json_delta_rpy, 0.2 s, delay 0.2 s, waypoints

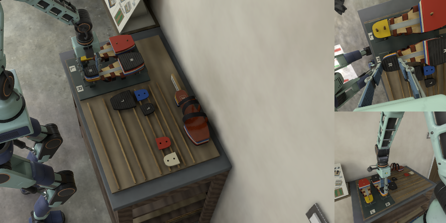R 385 98 138, 1 1 -100, 100 1 1, 54. Base. Camera 191 -1049 1612, 24 48 -84, 93 -37 5

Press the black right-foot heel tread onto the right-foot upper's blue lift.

{"arm": {"position": {"x": 0.0, "y": 0.1, "z": -5.8}, "rotation": {"roll": 0.8, "pitch": 0.4, "yaw": 0.2}, "grip": 0.32}, "base": {"forward": 0.1, "left": -0.4, "turn_left": 0.0}}
